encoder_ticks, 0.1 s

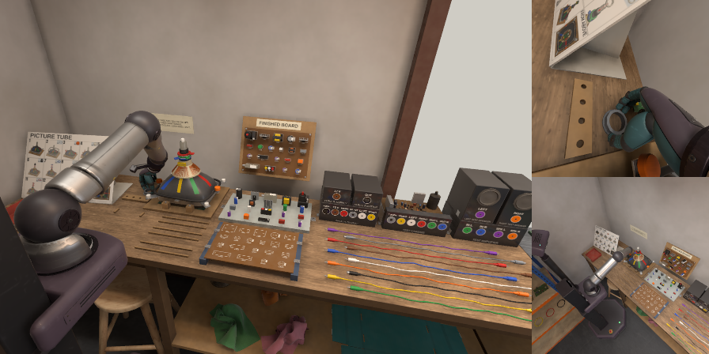R joints 5 74 29 61 10 28 -69, 691 207 19, 0 0 -100, 50 87 0, 49, tips 15 15 124, 23 79 126, 6 78 125, -10 40 66, -21 39 59. Torso joints 683. Base. Camera -336 -544 708, 87 16 -46, 20 -98 3
2102,2885,2376,2743,2157,2365,1267,49,15,15,124,23,79,126,6,78,125,-10,40,66,-21,39,59,683,0,0,2048

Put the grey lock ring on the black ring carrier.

2102,2888,2376,2742,2157,2363,1265,41,15,19,124,23,74,126,6,73,125,-10,40,65,-21,39,59,683,0,0,2048
